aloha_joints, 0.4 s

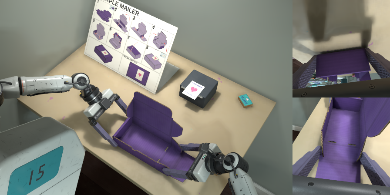R joints 102 52 -112 91 -33 53 -74, 500 -112 28, 1 77 -64, 100 -1 0, 103. L joints 107 48 -118 90 -34 54 -73, 503 115 20, -1 -71 -71, 100 -1 0, 120. Torso joints 197. Base. Camera -15 -336 1087, 52 34 -78, 54 -84 -1
[1.868, 0.838, -2.062, 1.571, -0.589, 0.936, -1.282, 0.94, 1.783, 0.901, -1.960, 1.596, -0.581, 0.922, -1.299, 0.81, 0.197, 0.000, 0.000, 0.000]

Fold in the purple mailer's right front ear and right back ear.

[1.868, 0.838, -2.062, 1.571, -0.589, 0.936, -1.282, 0.92, 1.780, 0.887, -1.957, 1.594, -0.582, 0.914, -1.291, 0.50, 0.197, 0.000, 0.000, 0.000]
